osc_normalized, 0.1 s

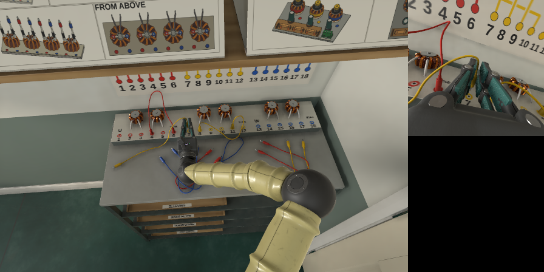R 894 -15 98, 97 26 0, 26 -97 2, 11. Base. Camera 302 -233 965, 53 13 -84, 20 -98 -3

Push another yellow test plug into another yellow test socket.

[-0.008, -0.002, -0.008, 0.000, 0.000, 0.000, 0.88, 0.000, 0.000, 0.000]
